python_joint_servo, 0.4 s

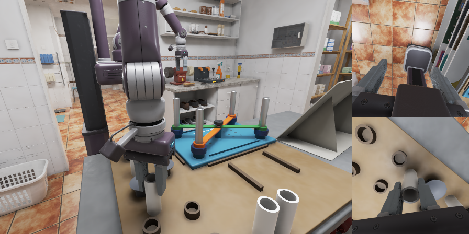R joints 103 58 11 92 0 19 -150, -34 -595 935, 0 0 -100, -73 69 0, 33. L joints -1 22 15 104 0 39 1, 438 180 1137, 0 0 -100, 0 -100 0, 94. Torso joints 874. Base. Camera -108 -884 1192, 40 86 -32, 90 -43 -2
right.servo_j([1.799, 1.019, 0.185, 1.610, -0.003, 0.329, -2.612])
right.gripper.move(0.033)
left.servo_j([-0.020, 0.379, 0.266, 1.823, 0.001, 0.674, 0.019])
left.gripper.move(0.094)
torso.move(0.874)
base.move(0.000, 0.000, 0.000)

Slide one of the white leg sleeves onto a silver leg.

right.servo_j([1.790, 0.943, 0.184, 1.665, -0.005, 0.352, -2.601])
right.gripper.move(0.023)
left.servo_j([-0.019, 0.379, 0.266, 1.823, 0.002, 0.674, 0.017])
